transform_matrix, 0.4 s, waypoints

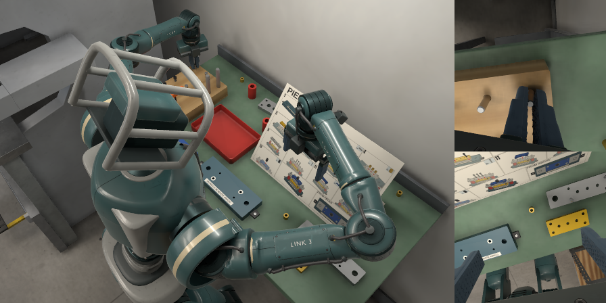R 395 -133 289, 0 0 -100, 0 -100 0, 110. L 504 570 70, 1 1 -100, 97 -25 1, 7. Base. Camera -116 -526 1160, 34 49 -80, 80 -59 -2
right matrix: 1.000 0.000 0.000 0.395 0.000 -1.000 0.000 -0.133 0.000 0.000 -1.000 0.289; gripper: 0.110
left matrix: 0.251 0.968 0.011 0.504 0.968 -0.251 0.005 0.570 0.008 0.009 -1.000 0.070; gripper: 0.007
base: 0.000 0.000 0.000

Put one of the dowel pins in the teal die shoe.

left matrix: 0.243 0.970 0.006 0.504 0.970 -0.243 -0.002 0.570 -0.001 0.006 -1.000 0.076; gripper: 0.000
base: -0.001 0.000 0.000
